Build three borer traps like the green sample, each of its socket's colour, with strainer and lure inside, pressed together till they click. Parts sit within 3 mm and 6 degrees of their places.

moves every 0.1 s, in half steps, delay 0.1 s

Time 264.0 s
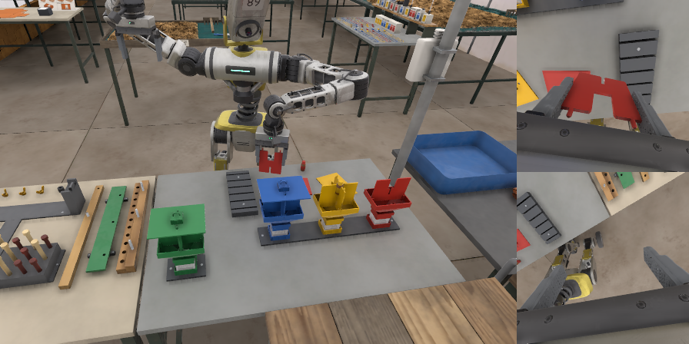C538 R407587508500600500401500511110e372565562 L520663470499600501402499518081e585599495

L593452478500532500500
L594452477501534498500e548488550
L591452477501534498500
L591452477500532500500
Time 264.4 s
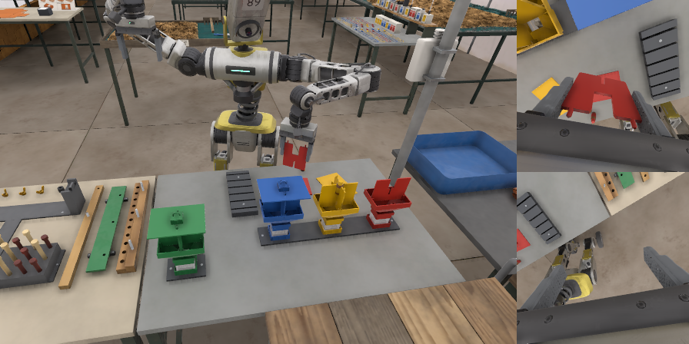C538 R407587508500600500401500511110e373566562 L541652465500600501409499542081e598597507

L593454478500532500500
L597458476498534499500
L598464475498536499500
L600474476498536499500
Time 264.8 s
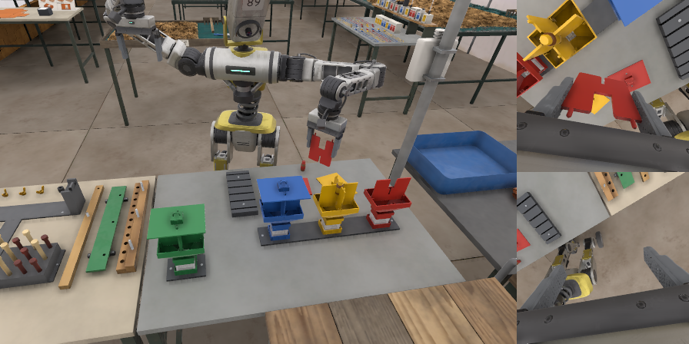C538 R407587508500600500401500511110e373566562 L561642460499600500422499563081e605598515

L601484477501536498500e513498523
L602492476501538498500
L601498474498538499500
L602504476498536499500
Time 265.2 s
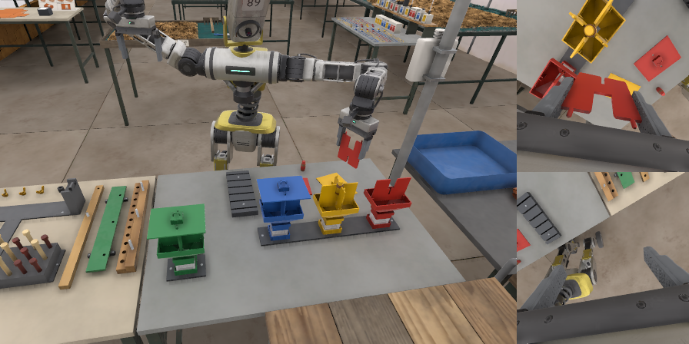C538 R407587508500600500401500511110e373566562 L584639455499600501442499582081e608598520

L604506474498536499500
L604508474498538499500
L598512475498538499500
L586522478498532499500
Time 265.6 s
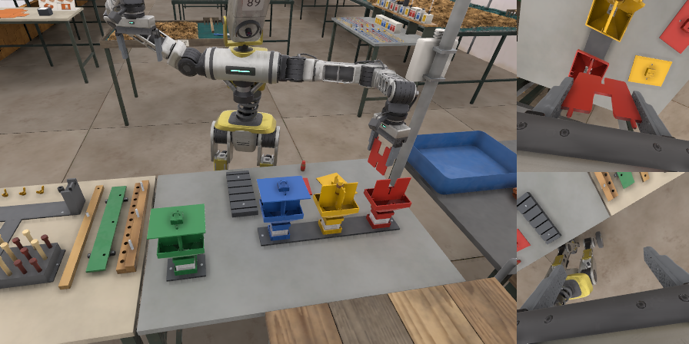C538 R407587508500600500401500511110e373566562 L606640449499600501467499594081e608599520

L570534481500526497500e488498480
L545548487500518497500
L522554492498508499500
L507552498
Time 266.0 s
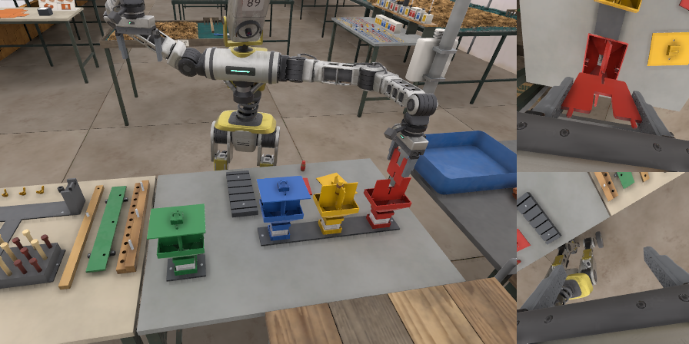C538 R407587508500600500401500511110e373566562 L619649446500600501483499598081e606600517

L501540498
L498522499
hold
hold
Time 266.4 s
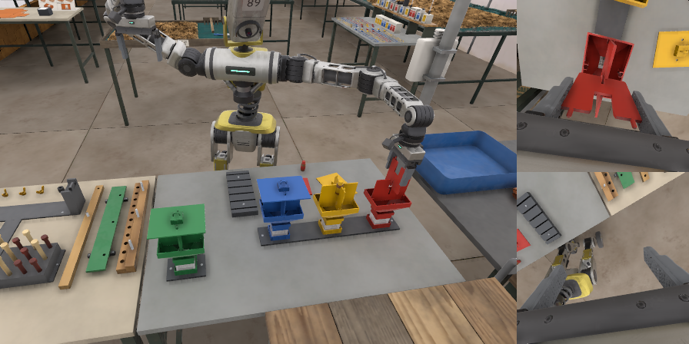C538 R407587508500600500401500511110e373566562 L620656446500600500483500599081e607603517

hold
L500502503500502500500
L502504504
L502506504
hold
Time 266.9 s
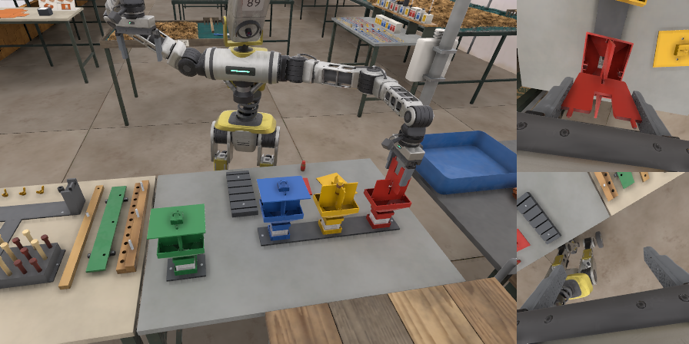C538 R407587508500600500401500511110e373566562 L620656447500600500484500599081e607603517

L500506500
L500512500
L500526500
L500538500
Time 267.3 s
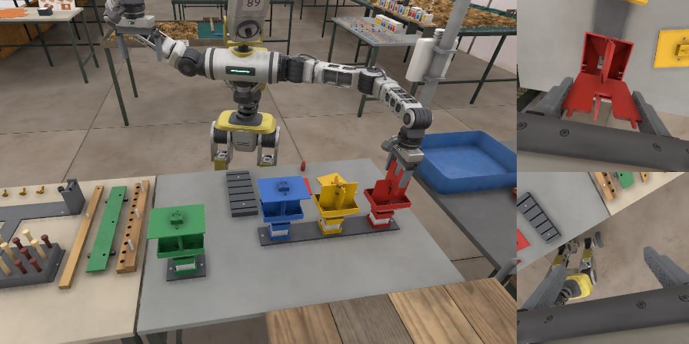C538 R407587508500600500401500511110e373566562 L620659447500600500484500599081e607604518

L500546500
L500548500
L500540500
L500528500
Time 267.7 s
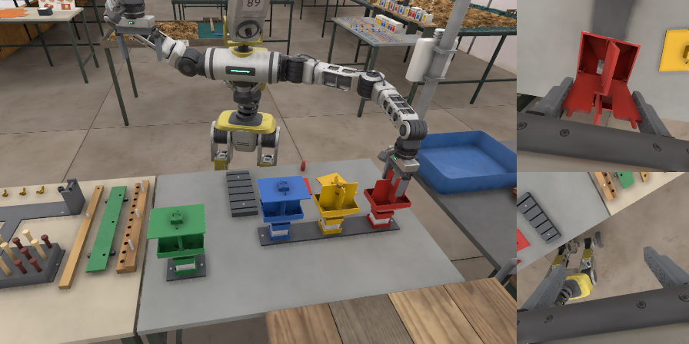C538 R407587508500600500401500511110e373566562 L620669447500600500484500599081e607607517

L500520500
L500516500
L500518500
L500526500
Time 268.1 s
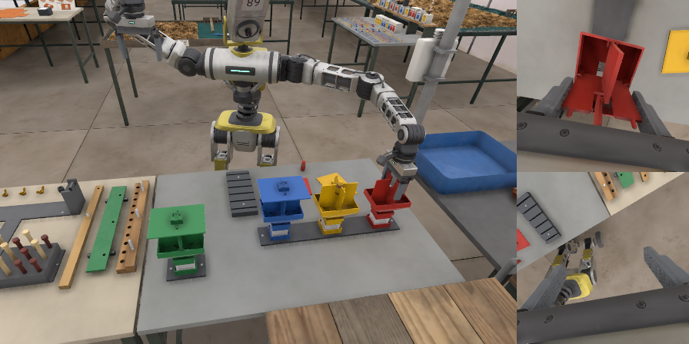C538 R407587509500600500401500511110e373566562 L620671447500600500484500599081e607608517

L500534500
L500540500
hold
hold
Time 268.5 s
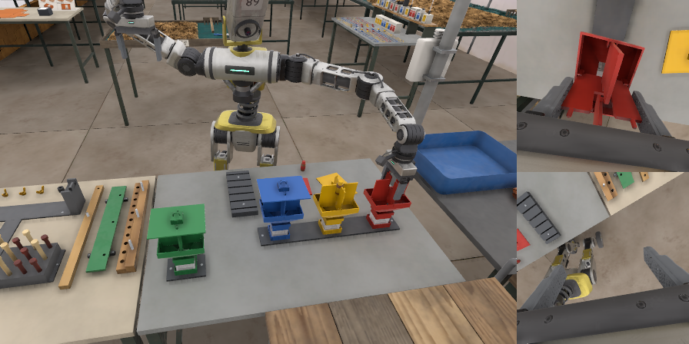C538 R407587509500600499401500511110e373566562 L620671447501600500483500599081e607608516

L502530501
L502520501
L502508501
L502500501
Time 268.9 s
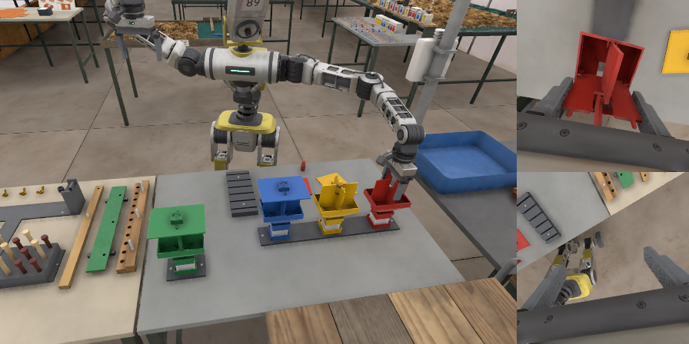C538 R407587508500600500401500511110e373566562 L620671447500600500483500599081e607608517

L500498500
hold
hold
hold
L500498500500500500515
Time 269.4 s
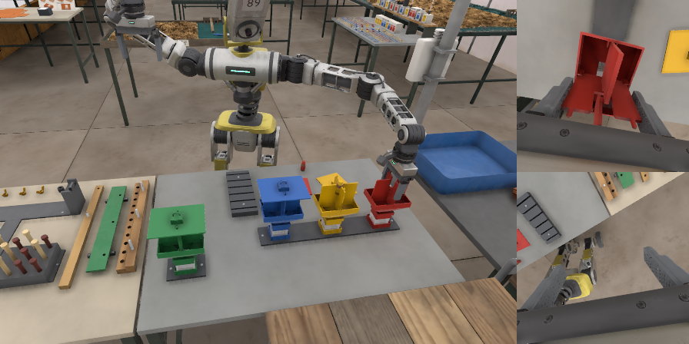C538 R407587508500600500401500511110e373566562 L620671447500600500484500599081e607608517

L500496500
hold
hold
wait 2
L500498500
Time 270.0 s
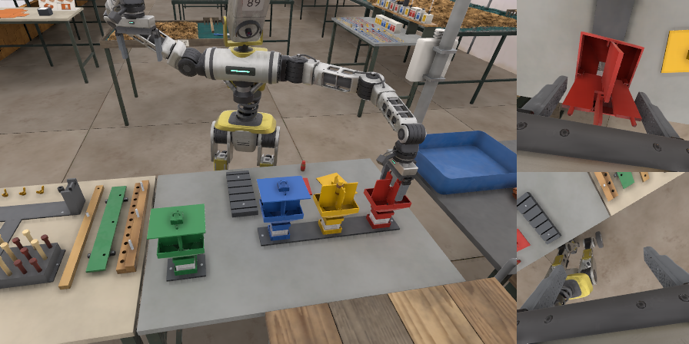C538 R407587508500600500401500511110e373566562 L620671447500600500484500599096e607608517

hold
L500486500
L500468500
L500448500499500502500e500476503
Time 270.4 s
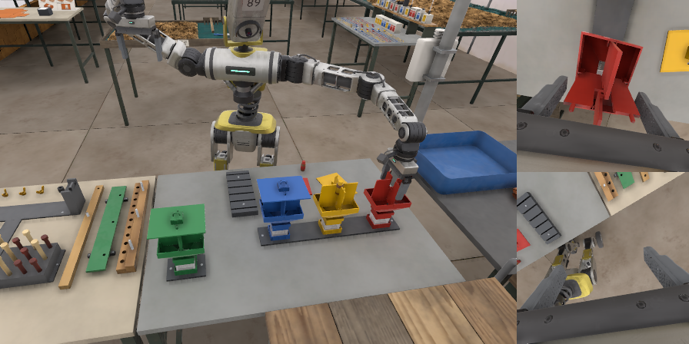C538 R407587508500600500401500511110e373566562 L620669447500600500484500599096e607608517

L500430500
L500422500
L500428500
L500450500
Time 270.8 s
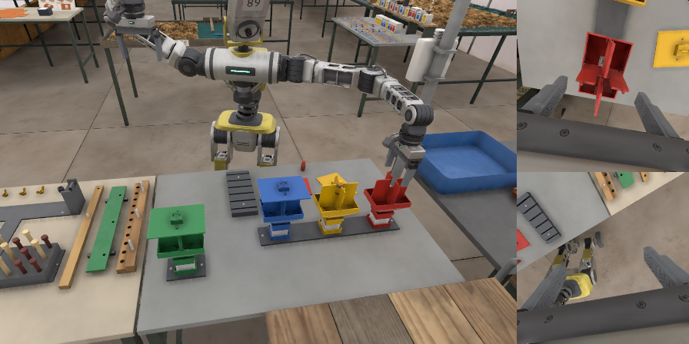C538 R407587508500600500401500511110e373566562 L620653447499600500484500599096e607603518

L500478500
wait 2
L500502500
hold
L500502500
